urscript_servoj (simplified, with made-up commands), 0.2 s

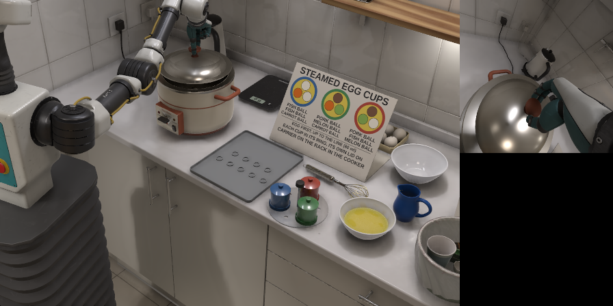R joints 81 -4 39 10 -84 -16, 725 -143 291, 0 0 -100, 92 39 0, 36, tips 15 21 124, 24 72 126, 6 72 125, -10 40 59, -21 40 54. Torso joints 407. Base. Camera -952 -1046 1236, 73 34 -59, 42 -91 0
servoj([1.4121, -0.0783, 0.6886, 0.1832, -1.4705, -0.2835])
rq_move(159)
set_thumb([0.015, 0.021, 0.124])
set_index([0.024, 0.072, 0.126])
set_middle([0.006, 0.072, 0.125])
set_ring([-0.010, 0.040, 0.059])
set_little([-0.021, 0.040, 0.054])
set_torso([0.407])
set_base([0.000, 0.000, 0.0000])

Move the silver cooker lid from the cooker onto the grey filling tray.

servoj([1.4297, -0.0785, 0.6820, 0.1841, -1.4810, -0.2797])
rq_move(197)
set_thumb([0.017, 0.040, 0.120])
set_index([0.023, 0.062, 0.124])
set_middle([0.006, 0.062, 0.123])
set_ring([-0.010, 0.041, 0.058])
set_little([-0.021, 0.041, 0.052])
set_base([0.000, 0.000, -0.0001])
